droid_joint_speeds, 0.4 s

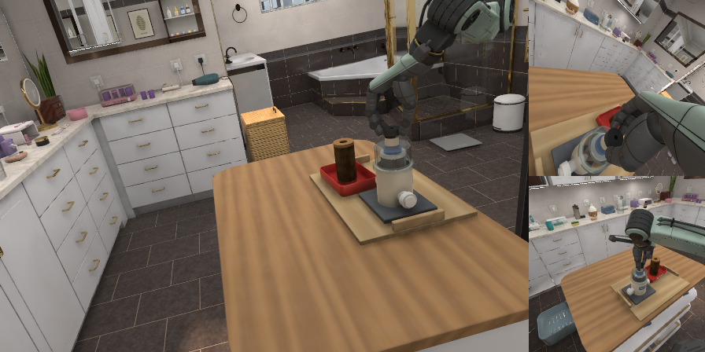R joints -62 17 87 -38 -107 90, 424 376 990, 0 0 -100, 78 -63 0, 31, tips 18 31 148, 31 81 150, 8 80 149, -13 52 67. Torso joints 837. Camera 533 1219 1271, 22 -90 -39, -97 -16 -18

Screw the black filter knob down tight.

[0.08, -0.37, 0.51, 0.18, 0.69, -1.16, 0.70, 0.000, -0.011, 0.001, 0.000, 0.008, 0.000, 0.000, 0.008, 0.000, 0.000, 0.000, 0.000, 0.000]
